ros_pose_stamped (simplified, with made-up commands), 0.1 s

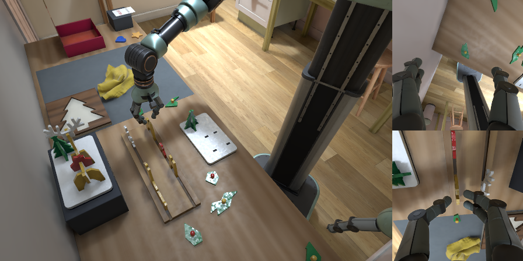R 373 -470 104, 6 -2 -100, 91 -42 6, 21, tips 0 -20 145, 12 19 146, -12 19 146. L 469 218 247, 0 0 -100, 0 -100 0, 126, tips 0 75 145, 12 -74 147, -12 -74 147. Base. Camera 778 23 762, -53 -37 -76, -58 81 0
right_pose: {position: {x: 0.3731, y: -0.4702, z: 0.1041}, orientation: {x: 0.842, y: 0.539, z: 0.017, w: 0.025}}
right_gripper: {position: 0.0215}
right_thumb: {thumb_x: 0.0000, thumb_y: -0.0200, thumb_z: 0.1452}
right_index: {index_x: 0.0115, index_y: 0.0186, index_z: 0.1464}
right_middle: {middle_x: -0.0115, middle_y: 0.0185, middle_z: 0.1463}
left_pose: {position: {x: 0.4694, y: 0.2183, z: 0.2468}, orientation: {x: -1.000, y: 0.000, z: 0.001, w: 0.001}}
left_gripper: {position: 0.1261}
left_thumb: {thumb_x: 0.0000, thumb_y: 0.0752, thumb_z: 0.1454}
left_index: {index_x: 0.0115, index_y: -0.0741, index_z: 0.1465}
left_middle: {middle_x: -0.0115, middle_y: -0.0741, middle_z: 0.1465}
base: {forward: 0.0000, left: 0.0000, turn_left: 0.000}

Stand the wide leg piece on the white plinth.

right_pose: {position: {x: 0.3737, y: -0.4706, z: 0.0783}, orientation: {x: 0.842, y: 0.539, z: 0.017, w: 0.026}}
right_gripper: {position: 0.0213}
right_thumb: {thumb_x: 0.0000, thumb_y: -0.0202, thumb_z: 0.1452}
right_index: {index_x: 0.0115, index_y: 0.0188, index_z: 0.1464}
right_middle: {middle_x: -0.0115, middle_y: 0.0187, middle_z: 0.1463}
left_pose: {position: {x: 0.4696, y: 0.2184, z: 0.2467}, orientation: {x: -1.000, y: 0.000, z: 0.000, w: 0.000}}
base: {forward: -0.0001, left: 0.0000, turn_left: 0.000}
